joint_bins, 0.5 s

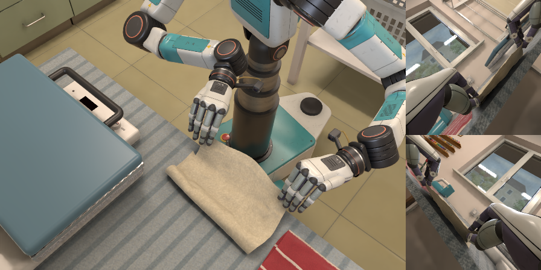R joints 56 2 -88 119 -26 -77 62, 403 252 35, 64 36 -68, 49 49 72, 0, tips 15 42 123, 21 53 121, 4 49 124, -13 48 120, -28 50 106. L joints -38 28 57 127 106 -34 -57, 356 464 34, 73 -1 -68, -66 21 -72, 0, tips 14 -42 123, 20 -54 121, 3 -48 123, -12 -47 120, -28 -50 106. Torso joints 290. Camera 716 679 792, -33 -48 -81, -82 58 0

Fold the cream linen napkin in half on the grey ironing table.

147 117 153 128 171 114 106 1 129 132 126 128 125 127 128 126 127 128 128 128 128 128 128 108 165 150 136 100 136 192 0 127 133 132 129 126 129 128 127 128 128 128 128 128 128 128 128
